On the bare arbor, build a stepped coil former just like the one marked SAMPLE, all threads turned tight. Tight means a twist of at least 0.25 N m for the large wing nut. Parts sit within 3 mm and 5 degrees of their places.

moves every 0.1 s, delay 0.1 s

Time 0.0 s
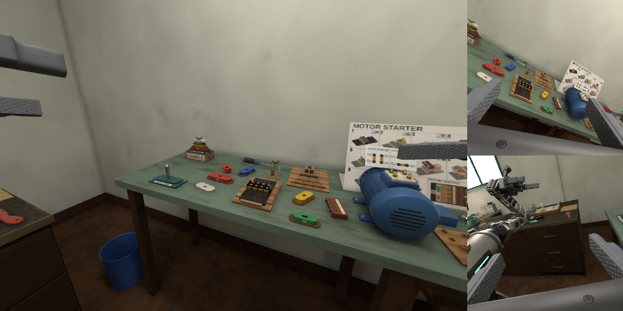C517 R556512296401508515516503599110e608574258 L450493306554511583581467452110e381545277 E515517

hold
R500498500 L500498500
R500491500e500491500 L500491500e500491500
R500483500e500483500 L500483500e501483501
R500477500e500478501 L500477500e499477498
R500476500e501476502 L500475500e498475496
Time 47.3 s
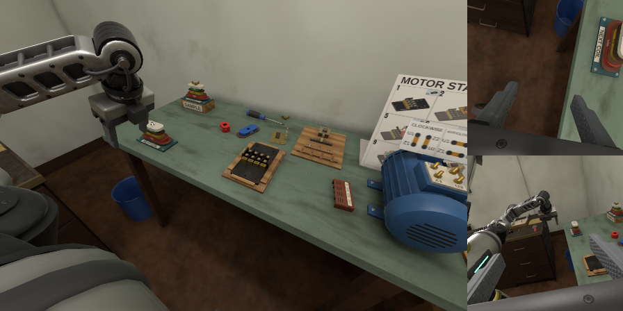C538 R574506279411508545545503589110e611567226 L435559349465591521551500586070e393525304 E533539

hold
B498500506
B496500517
B493500530
L499500500 B489500541
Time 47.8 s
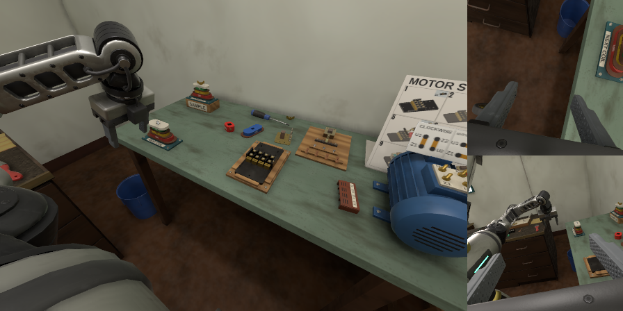C538 R574506279411508545545503589110e611567226 L435559350465591520551500586070e393526304 E533539

R499500500 B487499551
L498500499 B485499560
R500500501 B483499566
L499500499500499500500 B482499571
B481499574
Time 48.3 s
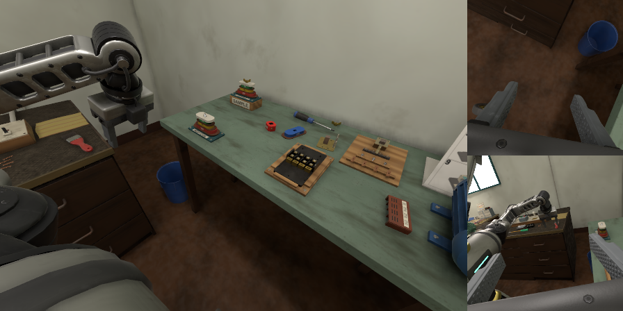C538 R574506279411508545545503589110e611567226 L435559349465591520550500586070e393525304 E533539

R500500500 B481499575
B482498573
B483498570
B484499565
B485500558
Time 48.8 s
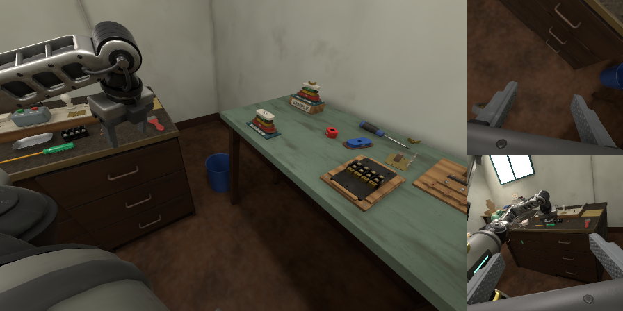C538 R573506279411508545545503589110e611567226 L435559349465591520550500586070e393525304 E533539

B487500549
L501500500 B490499539
L502500501 B493499528
R502500499 B496500515
L501500501500501500500 B501500506
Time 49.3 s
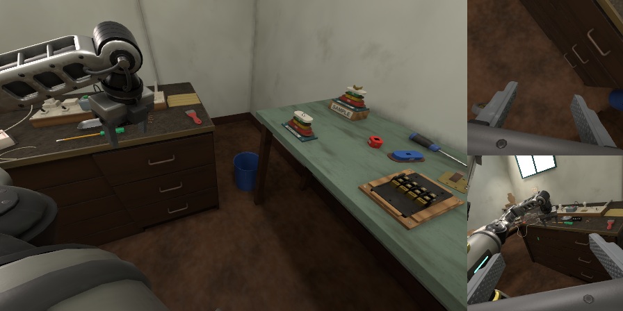C538 R574506279411508545545503589110e611567226 L435559350465591520550500586070e394525305 E533539

B508500509
B517501521
R500501502 B527501534
R499501502 L499501500 B536501545
B544502555
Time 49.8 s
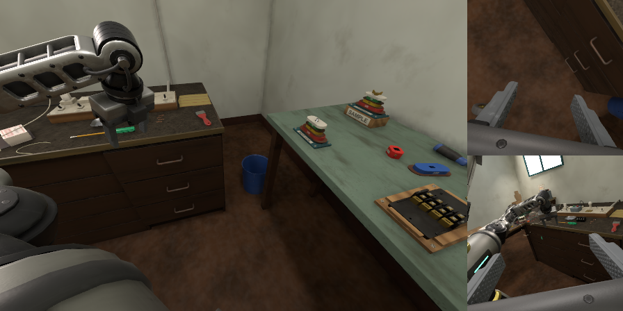C538 R574506279411508545546503589110e610567223 L435559350465591521551500586070e393525305 E533539

R500500501 B551503563
L499501501500499500500 B555504569
B558504572
R499500500 L499500500 B559504574
B559504574
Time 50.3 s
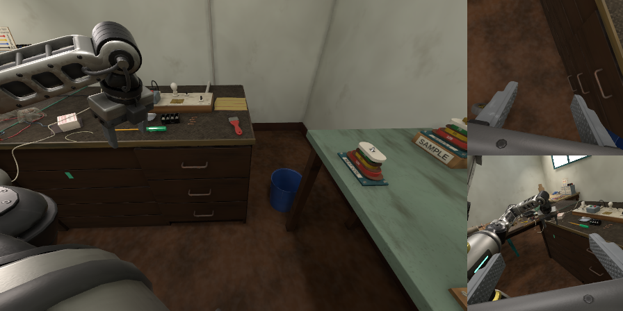C538 R574506279411508545545503589110e609567220 L435559349465591521550500586070e393525304 E533539

B557504572
B553504567
B548503560
B541502552
B533501542
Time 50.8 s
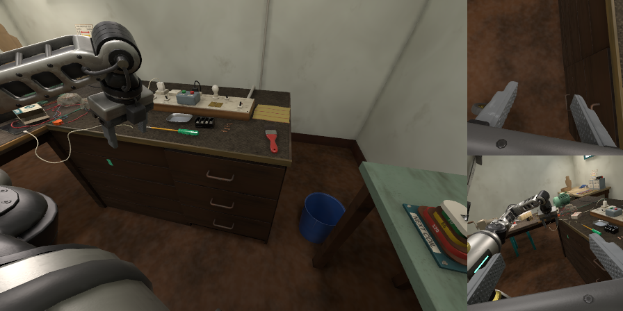C538 R573506279411508545545504589110e611567226 L435559349465591521550500586070e393525303 E533539

B524501531
L501499500 B515500518
R500499498 B505500507
hold
L500500499
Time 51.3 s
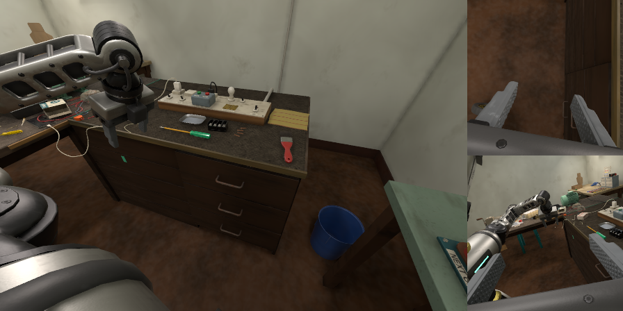C538 R574506279411508545545503589110e611567226 L435559350465591521550500586070e393525304 E533539

hold
R501501501
hold
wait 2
E493499
E474499
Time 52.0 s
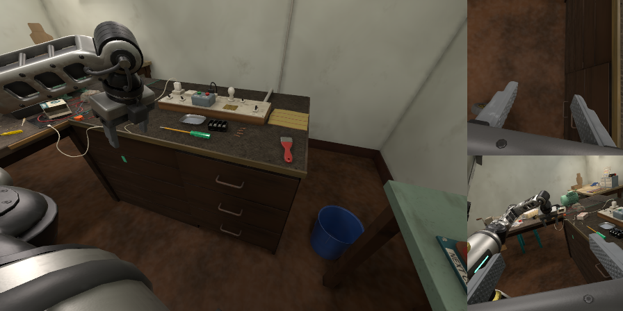C538 R573506280411508545545503589110e611567227 L435559349465591520550500587070e393526304 E532539

E446498
E416497
E388496
E366496
E350495
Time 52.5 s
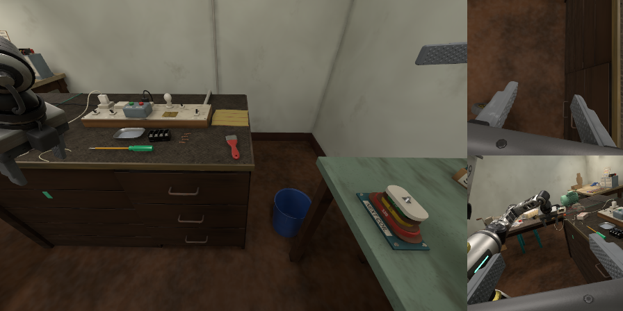C537 R545506307400508500500503600110e602567277 L389560306459591502505500600070e372526247 E506538

E342495
E342495
E351495
E368496
E391496
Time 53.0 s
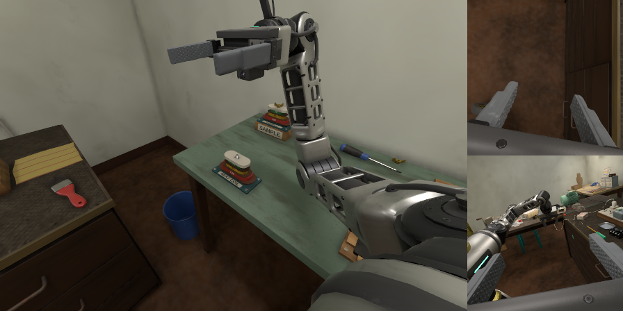C536 R481507316429508430430503572110e543568334 L370560207469591473434500576070e399526153 E462537

E420497
E452498
hold
hold
hold
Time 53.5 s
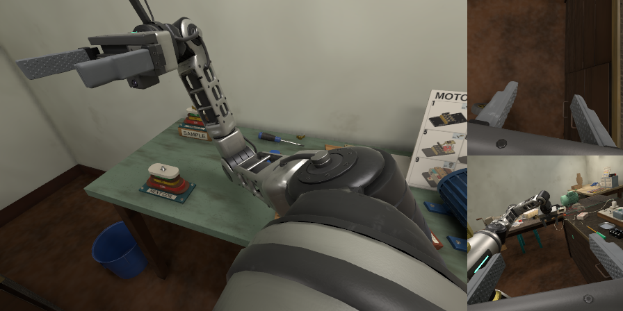C535 R454507303457508410410503543110e506568342 L387560163480591464412500548070e433526122 E441536

hold
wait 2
R502500514501504498500
R504500530502509496500
R506500545504514495500
R507500555506518493500
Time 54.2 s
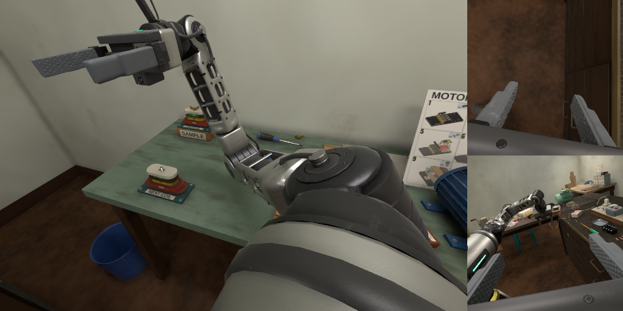C535 R455507312450512414414506551110e512565346 L387560163480591464412500548070e433526122 E441536

R508500561506521490500
R509501563506523489460
R510501565507525488460
R510501566507526486460e536467510
R510502566507527485487e533465507
